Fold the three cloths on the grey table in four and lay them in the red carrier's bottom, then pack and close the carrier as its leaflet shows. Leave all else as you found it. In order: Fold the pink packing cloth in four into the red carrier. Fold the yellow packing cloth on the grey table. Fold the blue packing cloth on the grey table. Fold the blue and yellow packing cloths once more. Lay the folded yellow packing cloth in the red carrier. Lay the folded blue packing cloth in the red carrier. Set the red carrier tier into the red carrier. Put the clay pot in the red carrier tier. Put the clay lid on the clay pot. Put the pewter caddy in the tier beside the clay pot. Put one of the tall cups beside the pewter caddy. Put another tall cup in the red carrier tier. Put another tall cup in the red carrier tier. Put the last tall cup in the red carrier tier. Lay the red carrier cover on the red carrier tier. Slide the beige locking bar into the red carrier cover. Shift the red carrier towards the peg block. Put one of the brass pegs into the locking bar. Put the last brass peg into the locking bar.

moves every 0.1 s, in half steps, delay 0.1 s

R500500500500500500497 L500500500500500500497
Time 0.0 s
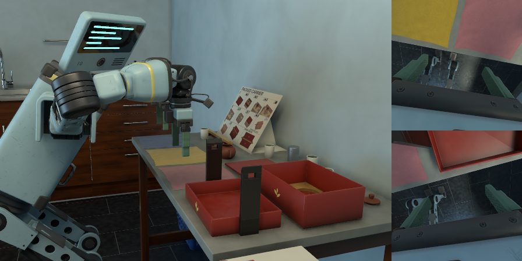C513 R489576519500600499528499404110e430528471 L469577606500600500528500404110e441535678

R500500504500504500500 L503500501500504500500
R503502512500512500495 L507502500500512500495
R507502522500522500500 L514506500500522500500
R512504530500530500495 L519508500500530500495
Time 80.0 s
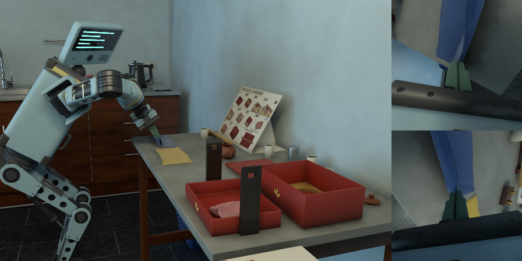C513 R456610692552584515581446525002e418537611 L443610735551585516419553475002e401553802

R476520492502500492500 L479520492504500491500
R477520493502500492500 L479520492502500492500
R478520495502500492500 L477518493502500492500
R482516495502500492500 L482516495502500492500
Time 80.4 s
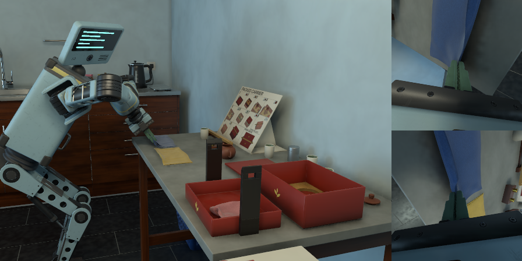C513 R451614691556581516577441524002e417539610 L438614733556581517422558476002e401554800

R485510495503500493500 L486512497503500493500
R491506496 L492508498
hold
hold
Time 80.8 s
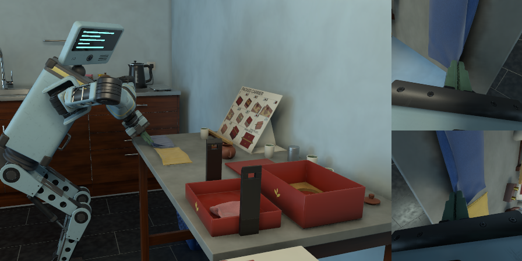C513 R449616690559579518575438523002e417542608 L436616733559579518425562477002e402556799

hold
hold
R500500500500500500510 L500500500500500500510
R500500500500500500505 L500500500500500500505
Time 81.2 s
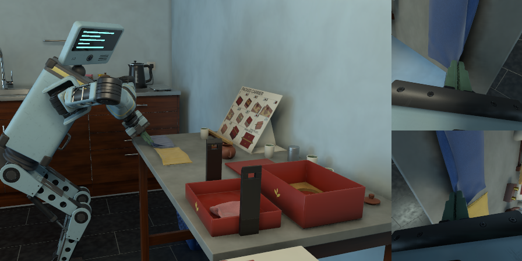C513 R449616690559579518575438523002e417542609 L436616733559579518425561477002e402556798

R500500500500500500505 L500500500500500500508
hold
hold
hold
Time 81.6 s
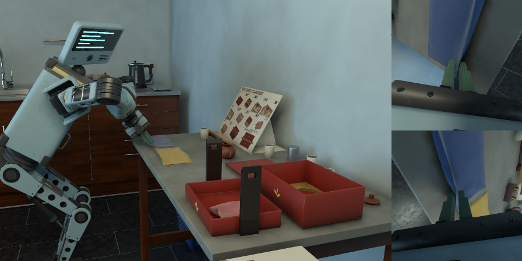C513 R449616690559579517575438523010e417542609 L436616733559579518424561477010e402556798

R500500500500500500507 L500500500500500500507
hold
R500500500500500500503 L500500500500500500503
hold
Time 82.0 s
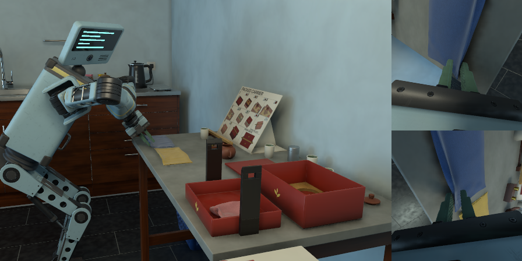C513 R449616690559579517575438523020e417542609 L436616733559579518424561477020e402556798

hold
hold
R497496499498500501500 L496494498498500501500
R493490497498500504500 L491488496498500504500
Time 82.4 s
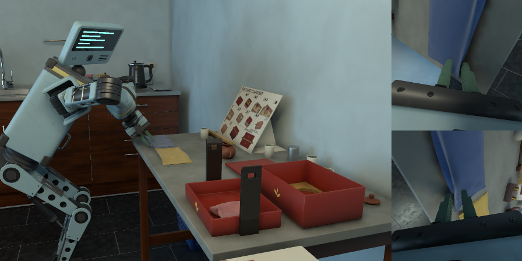C513 R448616690559579517575439523020e417542609 L436616733559579518424561477020e402556798

R489482498497500507500 L486480497497500507500
R486476497498500511500 L486476497498500511500
R489470498495500518500 L491470496495500518500
R496466498493500523500 L496466498492500524500e495482515
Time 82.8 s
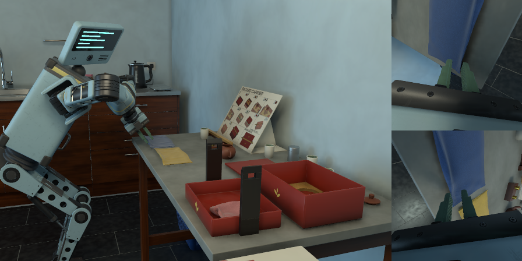C513 R446610689552584515580446525020e415537608 L433611732551584516419554475020e401554800

R503466498492504529500 L501466502491498527500
R507468500493508530500 L505468504491492527500
R509476499496514524500 L507476507491484523500
R511486495499522517503 L509486511491476515503
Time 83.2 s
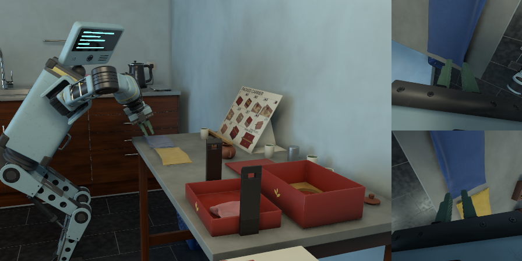C513 R447604689536593509590463523020e414532610 L433604732535593512413537469020e400551802

R515492493503530512500 L509494511491470508500
R516496495504536510500e510502508 L507496512492466505500
R516498495505536508500e510506508 L507498512492464505500
R516500492505536508504e506498510 L509500514493464504503
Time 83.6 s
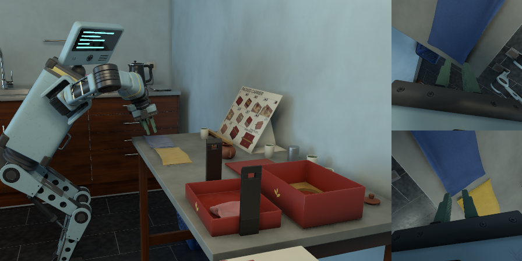C513 R450603688528596503596472498023e416531613 L435603735525596512422528444023e400553803

R516500492504536507500e506494513 L509500514492464503500
R515498493504536507500e505498508 L507498512492464503500
R516498495504536510500 L507498512493464504500
R517498494504536510503 L509498511492464505503
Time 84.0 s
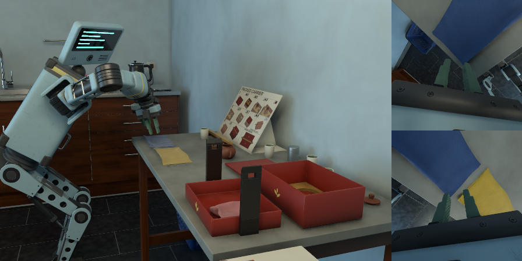C513 R453602686524597500594477474027e417530614 L437603738520597513437523426026e400553803

R516500492504536507500 L509498511492464505500
R515498493504536507500 L507498512493464504500
R516498495504536507500 L509498511492466503500
R516498495505536508503 L509498511492466503503e499502506
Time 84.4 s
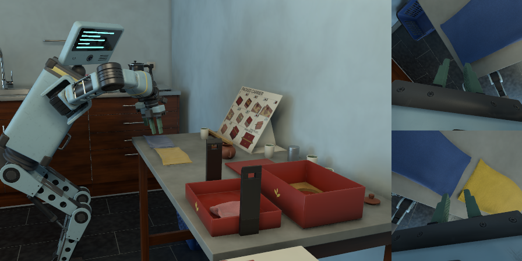C513 R456602685518598497584483449030e418529616 L439602740513598512458516411029e400555804

R514498496505536508500 L507498512493464504500e499498503
R516498495503534508500 L509498511493464504500e499500503
R516498495503534508500 L509498511490464504500e498504508
R514498496505536508503 L507498512490464504504
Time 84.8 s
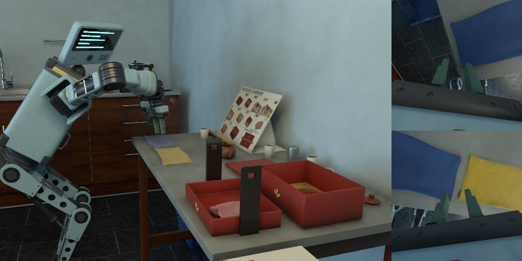C513 R460602684511599496569490428033e419529618 L441602742507599509483510402032e400555805

R514498496505536508500 L509498511493464504500
R516498495504536507500 L508498509493464504500
R516498495504536507500 L508498509493466504500
R514498496504534507500 L509498511492466503500
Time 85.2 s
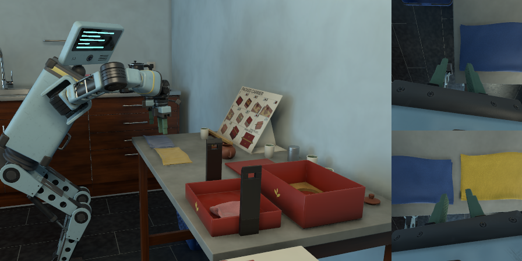C513 R463601683504600498547496412036e420529620 L443601745502600504511504401036e400557806

R511498495503528508500 L508498509492472503500
R510498496502520506503 L506498506495480503503
R504500500501510502500 L504500502498490501500
L500500500
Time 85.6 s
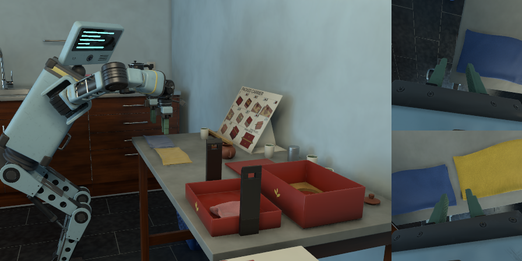C513 R465601682499600499530500405036e421529621 L444601746499600500529500404039e399558808

R500500500
L500500500500500500500
hold
hold
